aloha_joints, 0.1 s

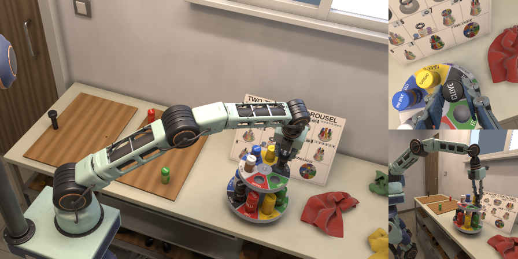R joints 59 52 6 46 12 69 -54, 488 -557 295, 35 -3 -94, -9 -100 -1, 33. Torso joints 407. Base. Camera -556 -506 1302, 70 19 -68, 32 -94 6
[1.035, 0.912, 0.112, 0.808, 0.201, 1.205, -0.934, 0.24, 0.407, 0.000, 0.000, 0.000]

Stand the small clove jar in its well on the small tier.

[1.035, 0.911, 0.112, 0.818, 0.201, 1.194, -0.936, 0.18, 0.407, 0.000, 0.000, 0.000]
